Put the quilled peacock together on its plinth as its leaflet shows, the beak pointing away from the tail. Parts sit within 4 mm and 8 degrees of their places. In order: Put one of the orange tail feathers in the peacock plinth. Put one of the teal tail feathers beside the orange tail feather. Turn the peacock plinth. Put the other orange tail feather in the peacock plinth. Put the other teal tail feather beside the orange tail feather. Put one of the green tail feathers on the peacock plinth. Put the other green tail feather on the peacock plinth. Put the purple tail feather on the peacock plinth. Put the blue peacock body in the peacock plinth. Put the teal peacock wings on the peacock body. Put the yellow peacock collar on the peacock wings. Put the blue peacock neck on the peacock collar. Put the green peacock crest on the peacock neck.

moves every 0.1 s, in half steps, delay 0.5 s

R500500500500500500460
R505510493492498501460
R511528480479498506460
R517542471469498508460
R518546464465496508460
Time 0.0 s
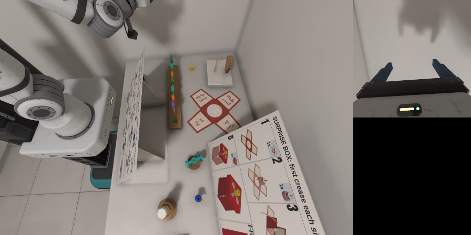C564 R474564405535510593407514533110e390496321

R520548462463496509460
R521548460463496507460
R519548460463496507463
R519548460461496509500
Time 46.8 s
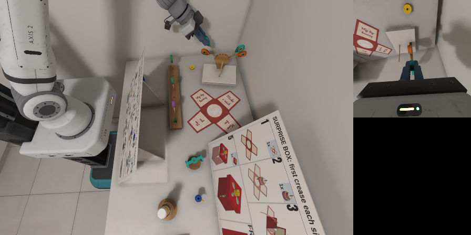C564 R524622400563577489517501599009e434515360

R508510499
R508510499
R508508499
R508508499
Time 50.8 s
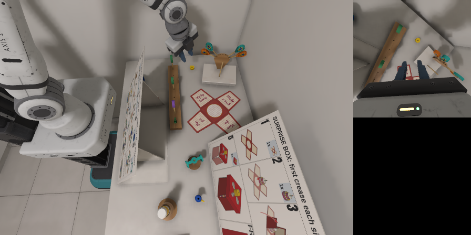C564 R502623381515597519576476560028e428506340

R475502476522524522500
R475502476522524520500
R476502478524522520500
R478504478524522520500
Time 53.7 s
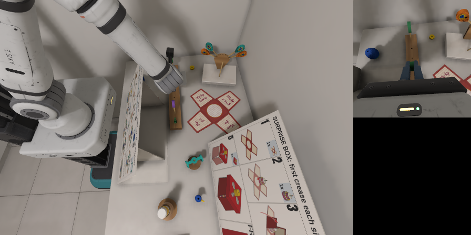C564 R485639367496578563600501505009e442511326

R579446553493534507500
R585452556493538507500
R586458552493538505500
R585464544493538505500
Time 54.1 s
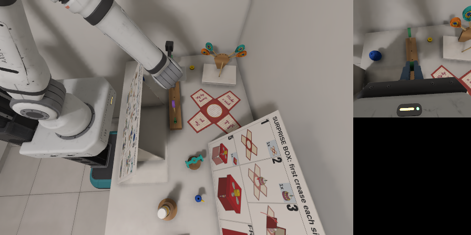C564 R486632367497578562600501504009e436507326

R584470538495540505500
R585476532495540505500
R584482528495540507500
R581486524495540507500
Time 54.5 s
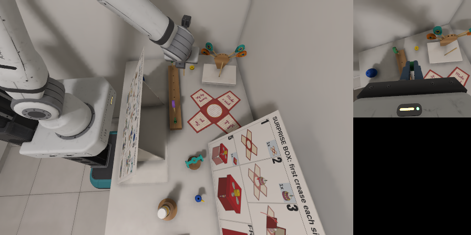C564 R501620378507582557598505481009e432506330

R579490521497540505500
R575492519497540505500
R568492518495540505500
R560494520495540505500
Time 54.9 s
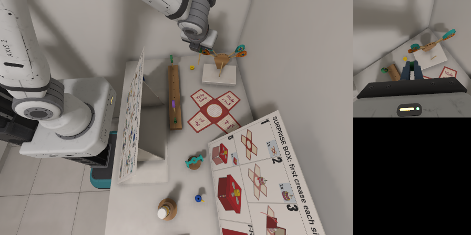C564 R519614386518585549589507455009e436508335

R552496519495540505500
R544498519495540505500
R540500517495540505500
R534502518495540505500
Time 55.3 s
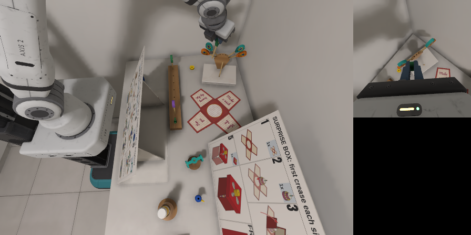C564 R536611391527588540572509431009e443514340

R528504519495540507500
R522504520495538507500
R518504519493538507500
R515504516493538505500
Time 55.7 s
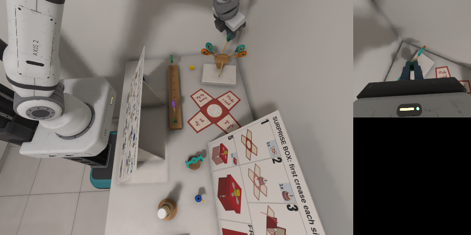C564 R547611394533590527550508414009e449519346

R513506514495538505500
R509506506495536505500
R506506499495532505500
R501506486497524505500
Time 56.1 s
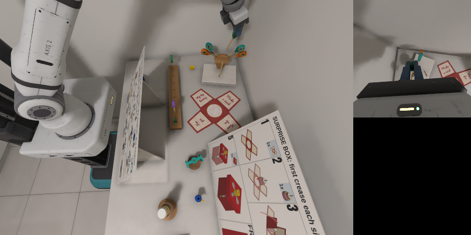C564 R553611399535593514524506403009e454526352

R498506476498516502500
R498502480
R499500492500502500500
hold
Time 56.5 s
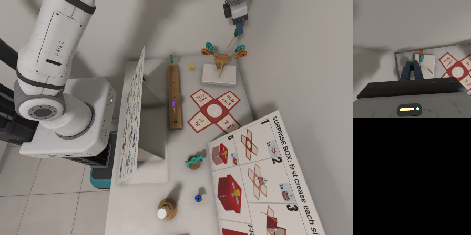C564 R556612401533594502500502400009e457533358

hold
hold
R497502496
R497504492
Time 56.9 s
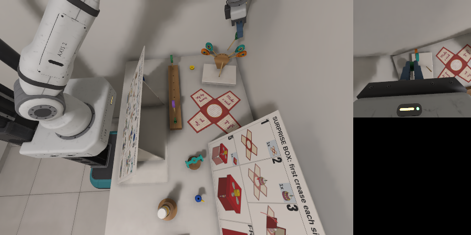C564 R556614398530595495484500401009e459534358

R496504489
R496502489
R496504489
R496502489
R496504491
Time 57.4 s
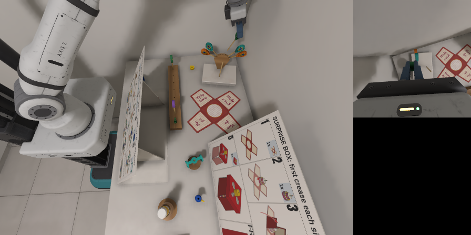C564 R556614398530595495484499401009e458534358

R495506495
R496510499
R496510503
R496512501
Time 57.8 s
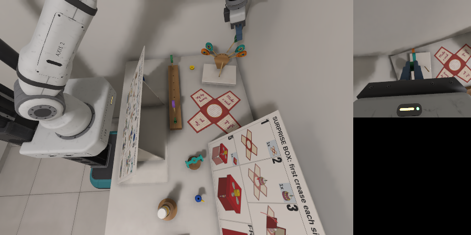C564 R555615395530595495484499401009e458532357

R494512501
R494512501
R496510501
R496510501
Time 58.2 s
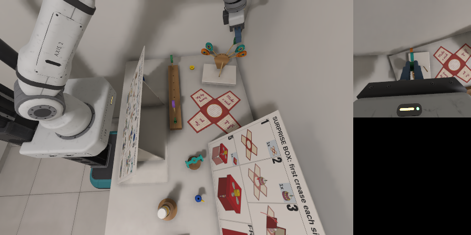C564 R554616394530595495484499401009e457532356

R496510501
R496508501
hold
R498502500
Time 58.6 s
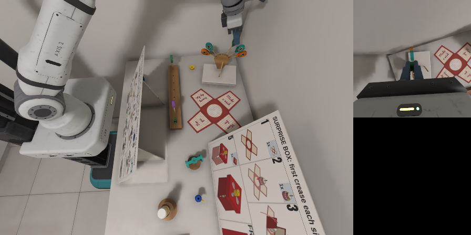C564 R553619394530595495484499401009e457532356

hold
hold
R498502500500500502515
hold
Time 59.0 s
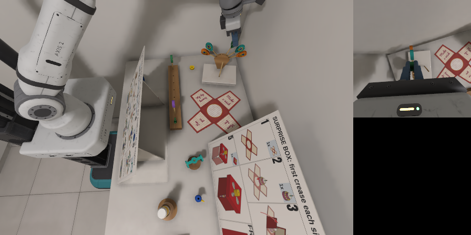C564 R553621394530595495484499401009e457532357

hold
hold
R500488500
R500466500
R492452501499498496500
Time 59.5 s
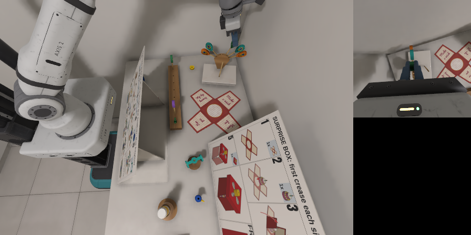C564 R552621394530595495484499401014e457532357

R473458507498494488500
R450478513496490480500
R428500519497486474500
R414514517497486472500
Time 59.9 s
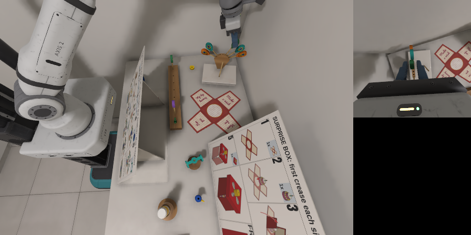C564 R552621394530595495484499401024e457532357

R405522513498488476500
R400522508499490482507
R397522504498492488500
R396522500498494490500
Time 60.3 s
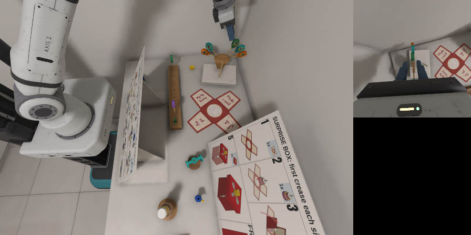C564 R548613396537593495488499401024e450524356

R396524500499496492500
R398526498499496492500
R400528497499496492500
R402534497499496492500
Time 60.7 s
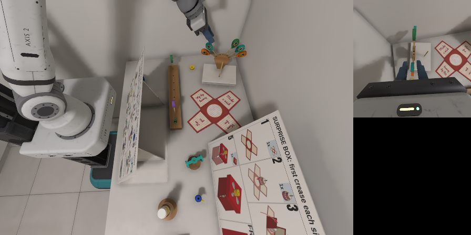C564 R526617398554584498498499400026e435513354

R408538496499496494500
R420536496501496496500
R435532497501498496500
R455526498
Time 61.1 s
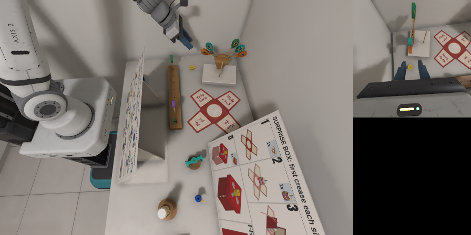C564 R507621398559581499501498400031e424508354

R478514500
R496504499500498500500
hold
hold
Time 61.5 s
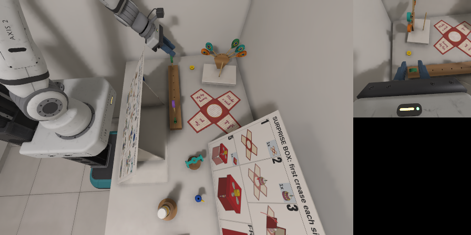C564 R488628397563578501505497400031e417506355

hold
R508516501
R516532501
R520538500
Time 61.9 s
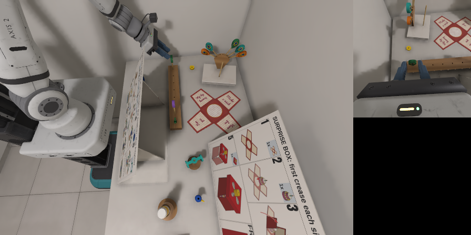C564 R482632397564577502506498400031e416506357

R516530499
R508516499
R502506500498500500488
R500502500
hold
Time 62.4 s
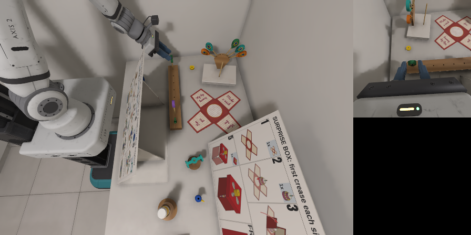C564 R484635397564577502506498400031e418508360

hold
hold
R500500500
hold
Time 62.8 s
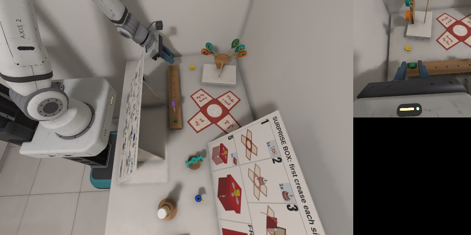C564 R486639397564577501506497400031e422511363

hold
R500478500
R502452502
R514432501500496502500
R529426503499492504500
R552424507497488507500
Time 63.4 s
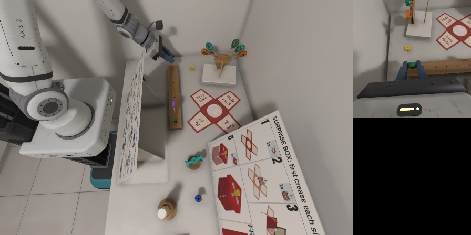C564 R486639397564577501506497400024e422511363

R567422510495482507500
R575422511495476505500
R575424509494470503500
R567434508494466501500
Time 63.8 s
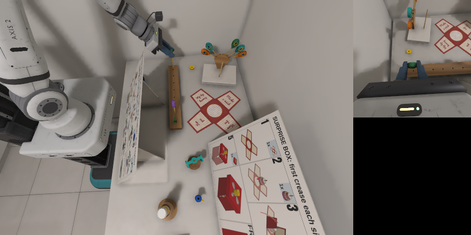C564 R488629397563578502507497400024e418507357

R556446508493464497500
R546460506493462495500
R537468504493460495500
R531474505493460493500
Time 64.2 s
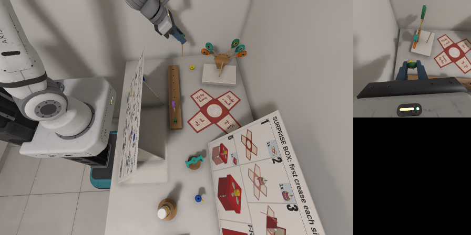C564 R501614400559581508521495402024e417503348

R527478505495462493500
R523482504495462493500
R523484502495462493500
R521488502494462491500
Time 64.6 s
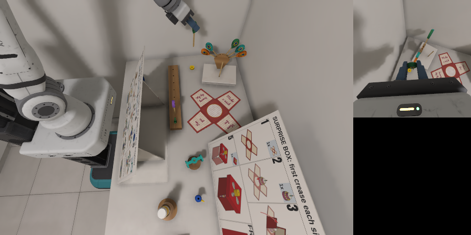C564 R511604401556581518542491410024e418503344

R521490504494462491500
R521492504495462493500
R521496504497462492500
R523502504496460491500
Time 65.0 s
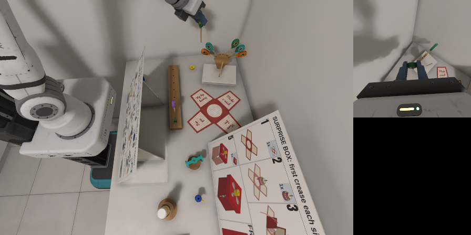C564 R517599402553579530564485425024e420503341

R523510504496460491500
R527526503498462490500
R531544505500466488500
R530562499502472489500
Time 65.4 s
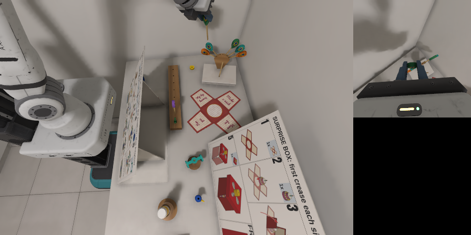C564 R523597403547578542583478448024e424504340

R527568491503478491500
R519554478503486493500
R510536474501492496500
R500516480
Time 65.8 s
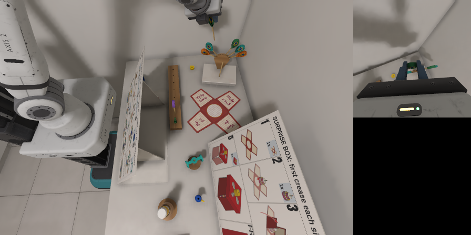C564 R527600404540576552591473470024e431507340

R499506492
hold
hold
R500502500
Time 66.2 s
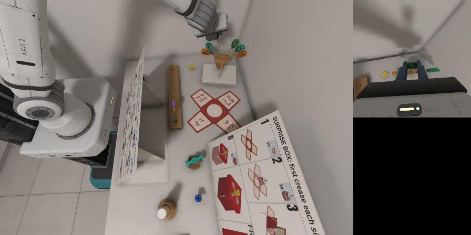C564 R533613401535572559593468484024e442513341

R500504498
R500508498
R502510498
R504512497
R504512497
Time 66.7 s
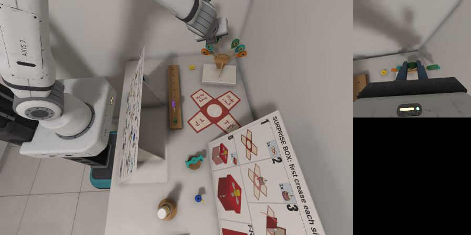C564 R533615399535572560593467485024e443514340

R504512499
R504510499
R504510499
R504510499
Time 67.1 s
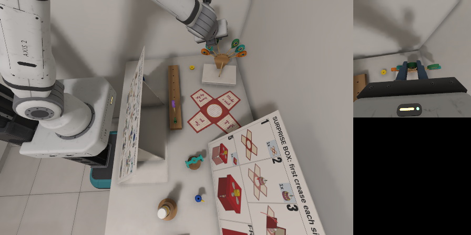C564 R533616399535572560593467485024e444514340

R504512499
R502510500
hold
R500500500
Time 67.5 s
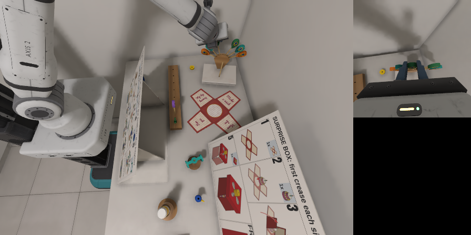C564 R534619399535572560593467485024e446516340

hold
hold
hold
hold
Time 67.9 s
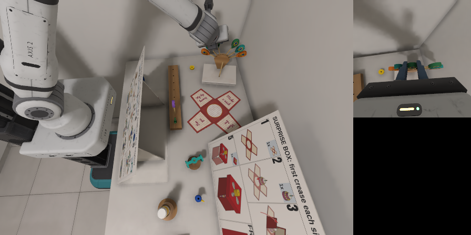C564 R534621399535572560593467485024e447517341

hold
R500500500500500500510
R500500500500500500504
hold
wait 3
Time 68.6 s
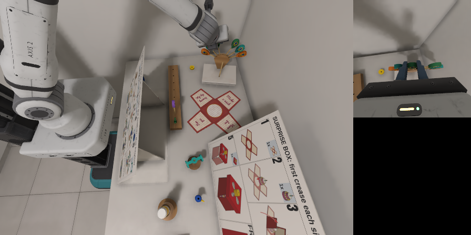C564 R534621399535572560593467485024e447517341

R497494496
R487476484
R476462466498500502500
R459466442499496504500
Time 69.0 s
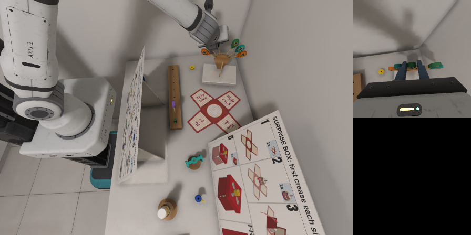C564 R534621399535572560593467485028e447517341

R448482426499494508500
R438502416499492514500
R431512411497492517500
R429518407497490517500
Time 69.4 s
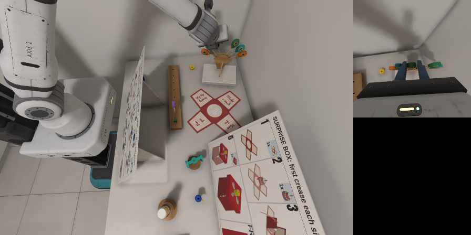C564 R534619398535572560593467485028e446515340

R428518405499490516500
R428518405497490519500
R428518405497490519500
R429518407497490519500
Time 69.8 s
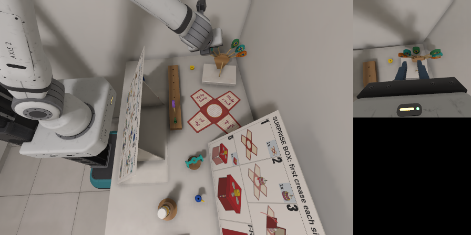C564 R524614383529575560595472489028e438509332

R431518407497490517500
R434516412497490517500
R442518423499492514500
R457524443498494511500
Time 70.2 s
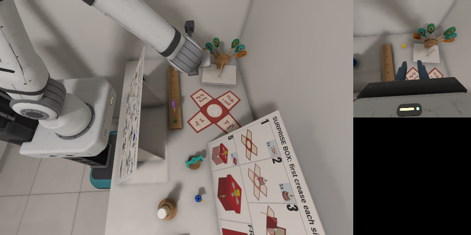C564 R509618364516578561599483495028e433506324

R473528462497496509500
R487518484
hold
hold
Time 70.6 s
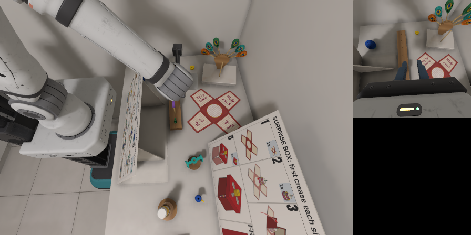C564 R496621347504580560600494501028e431505317

R500500500
R500506498
R498520498
R496534501
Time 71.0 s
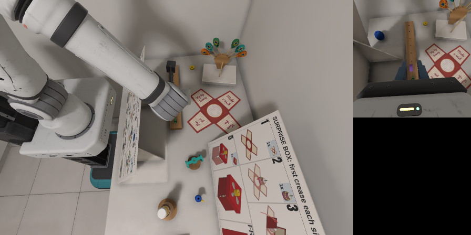C564 R488625337496580560600501505028e432506313

R496542501
R494542501
R494536499
R498524498498500500480
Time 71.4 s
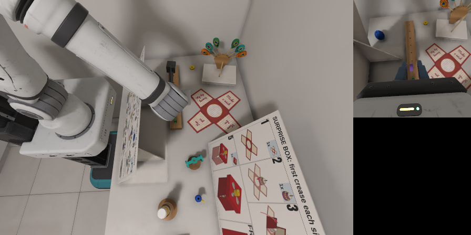C564 R488626337496580559600501505028e432506313

R500512500
R500506500
hold
hold
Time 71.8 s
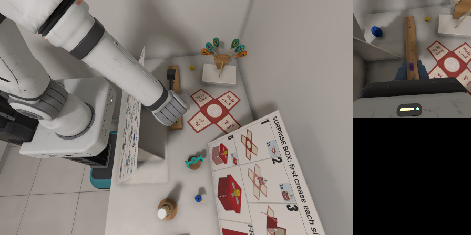C564 R488632337496580560600501505028e438509312

hold
hold
R498476500500500500497
R501454504
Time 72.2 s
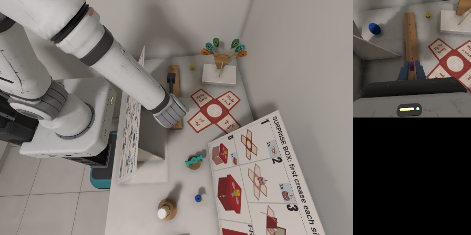C564 R487637337496581559600501505013e440510311

R507438517496506499500
R518436533492512499500
R530438556486520500500
R543442570482526501500
R554452576484532501500
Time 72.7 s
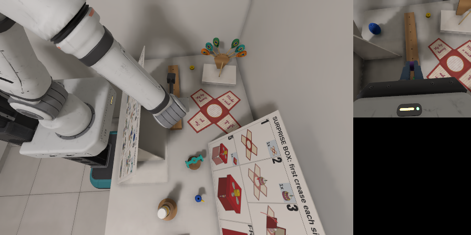C564 R487636337496581559600502505009e439510311

R562458576488536500500
R568466573492538501500
R573472570496538501500
R575476568498538500500
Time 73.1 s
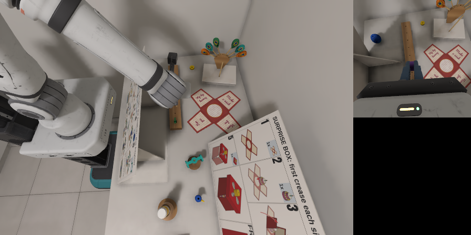C564 R490625341500583555600501499009e428504317

R577478566500538498500
R576480564502538498500
R576484562502538498500
R574486560502538498500
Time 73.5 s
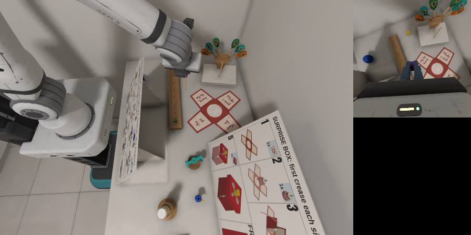C564 R501615357510589544597501476009e424502325

R571486558502538498500
R567486555504538497500
R562488552504540497500
R555490549503540495500
